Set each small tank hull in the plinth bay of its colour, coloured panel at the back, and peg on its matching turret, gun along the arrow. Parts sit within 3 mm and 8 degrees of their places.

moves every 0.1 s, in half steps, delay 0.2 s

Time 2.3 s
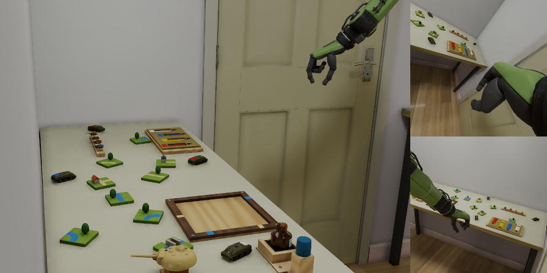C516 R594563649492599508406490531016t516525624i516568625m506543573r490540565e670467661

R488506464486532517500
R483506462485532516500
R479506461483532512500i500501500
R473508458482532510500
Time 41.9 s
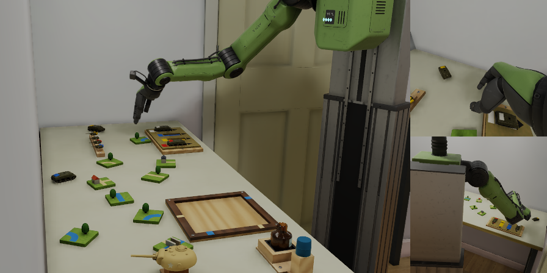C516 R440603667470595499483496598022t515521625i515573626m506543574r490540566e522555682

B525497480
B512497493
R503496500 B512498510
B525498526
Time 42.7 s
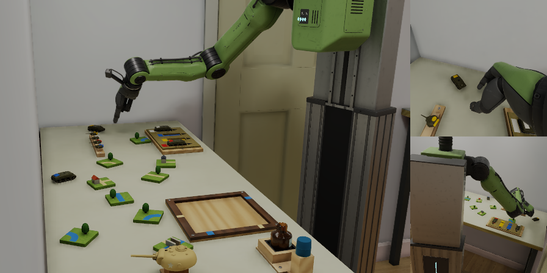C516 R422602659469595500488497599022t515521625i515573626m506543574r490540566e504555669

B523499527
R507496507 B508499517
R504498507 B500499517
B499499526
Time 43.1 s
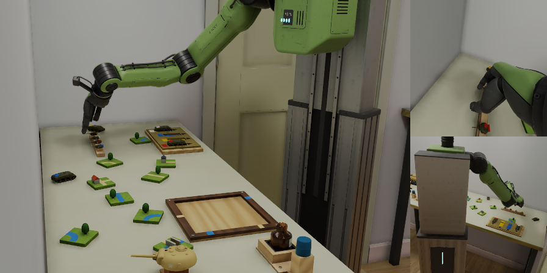C516 R405603628470595497478496597022t515521625i515573626m506543574r490540566e486555648

B499499542
B500499556
R500500494 B500499565
B501499570
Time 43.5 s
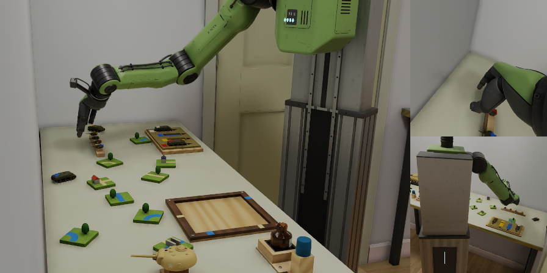C516 R404603615470595494470496595022t515521625i515573626m506543574r490540566e483555641

B501499571
B501499569
B500499562
B500499550
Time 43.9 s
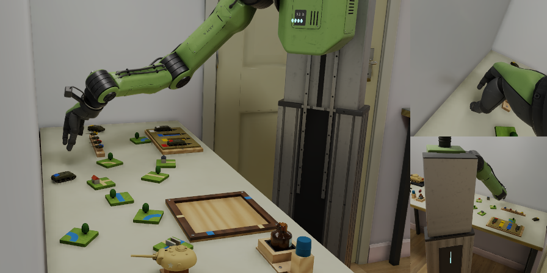C516 R405603578472595488451496587022t515521625i515573626m506543574r490540566e477555620

B501499536
R500498503 B501499520
R499500501
R499502501
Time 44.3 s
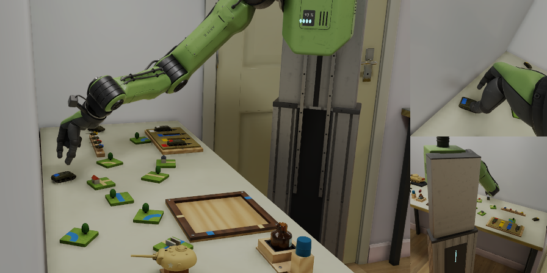C516 R411602552474595484438496579022t515521625i515573626m506543574r490540566e475555604

hold
hold
hold
R499508501499500501500 B500500500
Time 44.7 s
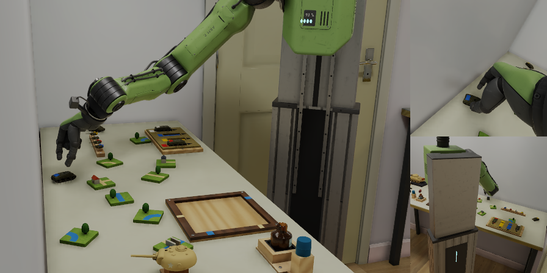C516 R411603550474595484437496578022t515521625i515573626m506543574r490540566e475555603

R497518506
R496528507496498502500
R494534506496496502500
R496532504497496500500
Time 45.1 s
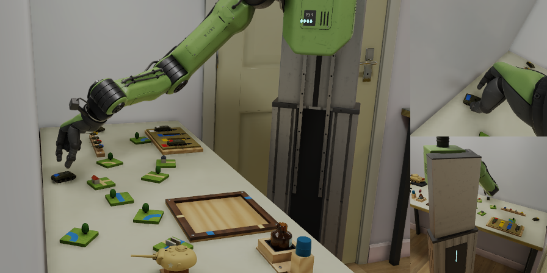C516 R411605550474595483437497578022t515521625i515573626m506543574r490540566e476555603

R497524503500498497500
R500518500500498497500
R501514499
R501508501
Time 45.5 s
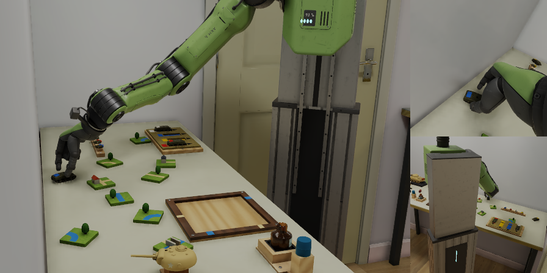C516 R410611551475595481436498576022t515521625i515573626m506543574r490540566e477556604

R500504500501498499500
R500502500
R501500499500500500500
hold
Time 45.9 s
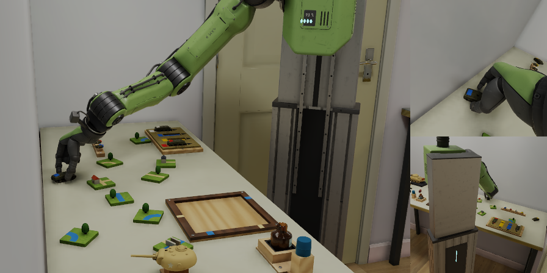C516 R410613551476595481435499576022t515521625i515573626m506543574r490540566e477557604

Rt500506500i500494500
hold
R500500500i500494500
Rt500505500i500493500
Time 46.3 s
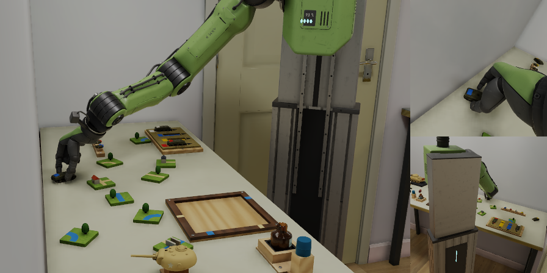C516 R410613551476595480435499576018t515524625i515570626m506543574r490540566e478557604

Rt499505500i500494500
Rt500502499i500497499
Rt500506498i501494498m500500499r500500499
Rt501510497i502490497m500500497r500500497
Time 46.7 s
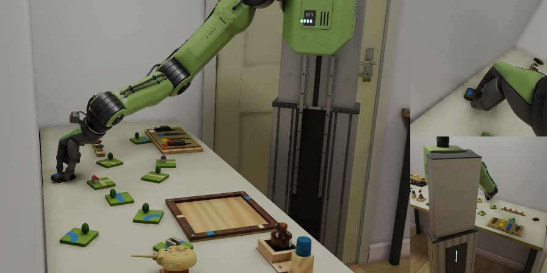C516 R410613551476595480435499576013t515527625i515566626m506544574r490540566e478557604

hold
Ri501490497m500500497r500500497
Rt501510498m500500497r500500497
Rm500500497
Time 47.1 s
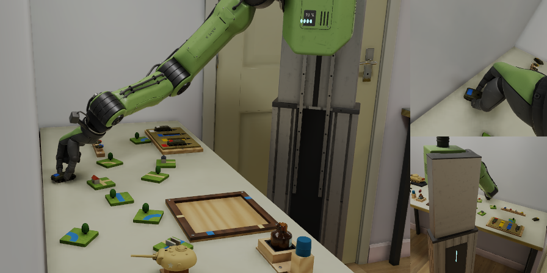C516 R410613551476595481435499576012t515528624i516565626m506544572r490540563e478557604

Rm500500497r500500497
R500496500
R500490500m500500497r500501497
R501480501500500503500
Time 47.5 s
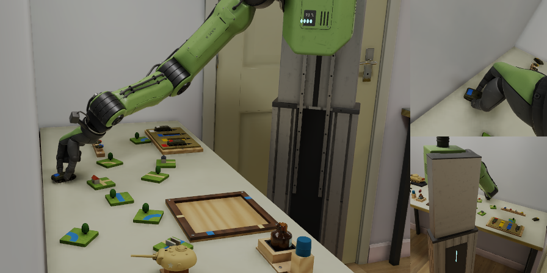C516 R410613551476595481435499576012t515527624i515564625m506544568r490541560e478557604

R506470503502500504500
R517460508502500507500m500500497r500501498
R534454519502498510500
R556458534503496511500
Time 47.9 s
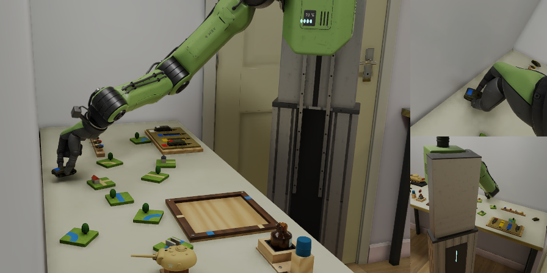C516 R411608552474595481435497576012t515527624i515564625m506544566r490541557e477556605

R575464546503496511500m500501499r500501499
R588478556
R592492563502498504500
R592502565
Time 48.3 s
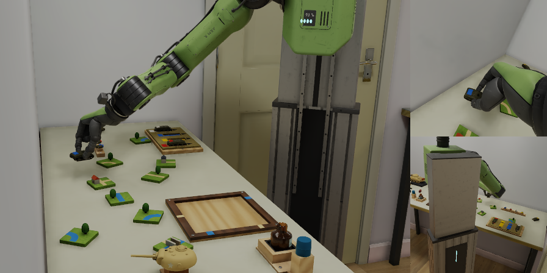C516 R423600559467593482433490574012t515527624i515564625m506544563r490543556e476553618

R591504567501496499500
R588504567501496496500
R584504569500498494500
R574504562498500493500
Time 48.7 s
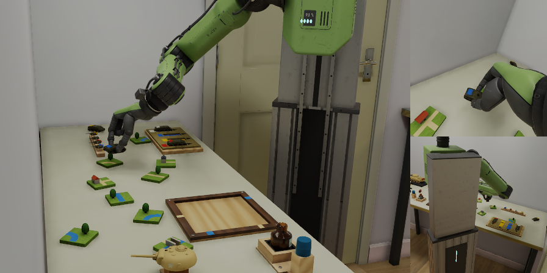C516 R443599573466592482432489572012t515527624i515564625m506545563r490543555e479548634

R564502552498500493500
R549500541500500494500
R535500530500500494500
R522502518
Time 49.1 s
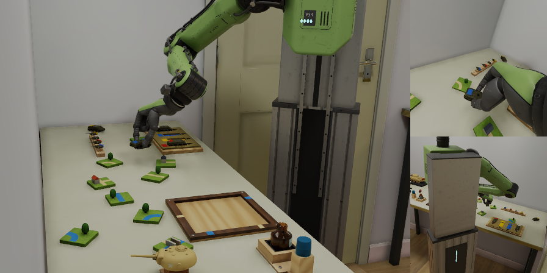C516 R457599586470593480431493572012t515527624i515564625m506545563r490543555e481540646

R510502507
hold
hold
hold
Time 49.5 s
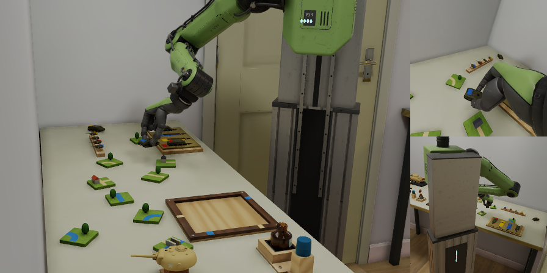C516 R461600589472594480431495572012t515527624i515564625m506545563r490543555e482537650

B499500496
B497500486
B493500470
B490500453
R500498506 B487501440
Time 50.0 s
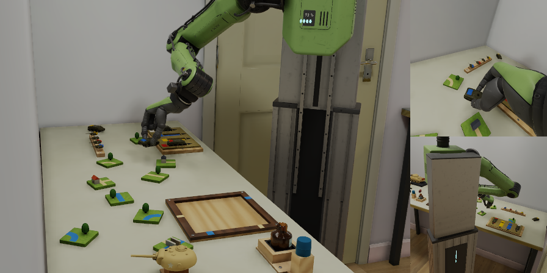C516 R461600592472594481432494574012t515527624i515564625m506545563r490543555e483538651

B486501431
R501500501 B484501427
B484501426
B484501428
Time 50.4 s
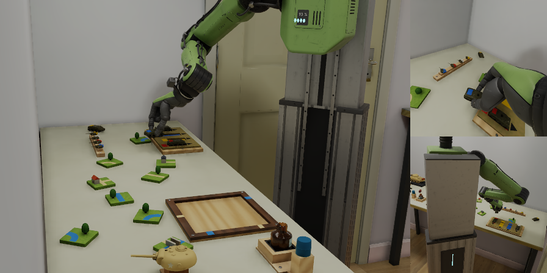C516 R463600619469594486446494584012t515527624i515564625m506545563r490543555e494537671

R501498501 B486501434
B488501445
B491501459
R498500496 B495500476
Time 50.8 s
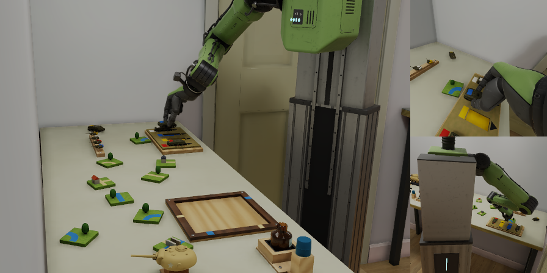C516 R472600648467594493464495593012t515528624i515564625m506545563r490543555e512537693

B498500491
R497500494
hold
hold
